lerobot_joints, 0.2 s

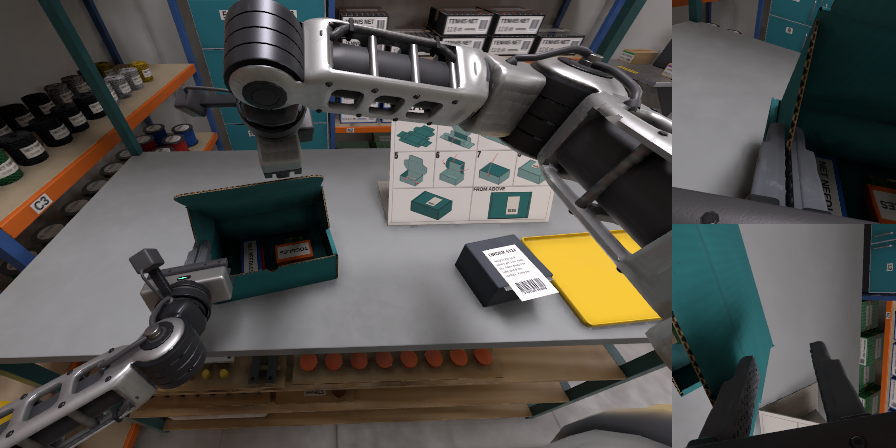R joints 91 21 -79 106 56 -97 -9, 503 -32 274, 61 -1 -79, 79 -2 61, 40. L joints 30 41 -69 121 -33 -71 83, 486 132 123, 97 -1 -23, -2 -100 0, 2. Torso joints 474. Base. Head -15 45. Camera 118 -21 500, 68 -18 -71, -26 -97 0
{"right_j1.pos": 90.6, "right_j2.pos": 20.9, "right_j3.pos": -78.8, "right_j4.pos": 106.3, "right_j5.pos": 55.7, "right_j6.pos": -96.7, "right_j7.pos": -8.9, "right_grip.pos": 36, "left_j1.pos": 30.0, "left_j2.pos": 40.6, "left_j3.pos": -69.1, "left_j4.pos": 120.8, "left_j5.pos": -33.3, "left_j6.pos": -70.9, "left_j7.pos": 82.7, "left_grip.pos": 2, "t1.pos": 474.0, "forward.pos": 0.0, "left.pos": 0.0, "turn_left.pos": 0.0, "pan.pos": -14.9, "tilt.pos": 44.9}

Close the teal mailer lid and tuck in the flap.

{"right_j1.pos": 87.3, "right_j2.pos": 18.0, "right_j3.pos": -81.9, "right_j4.pos": 108.5, "right_j5.pos": 51.4, "right_j6.pos": -97.1, "right_j7.pos": -3.5, "right_grip.pos": 36, "left_j1.pos": 30.0, "left_j2.pos": 40.6, "left_j3.pos": -69.1, "left_j4.pos": 120.8, "left_j5.pos": -33.0, "left_j6.pos": -70.9, "left_j7.pos": 82.7, "left_grip.pos": 0, "t1.pos": 473.7, "forward.pos": 0.0, "left.pos": -0.1, "turn_left.pos": 0.0, "pan.pos": -14.9, "tilt.pos": 44.9}
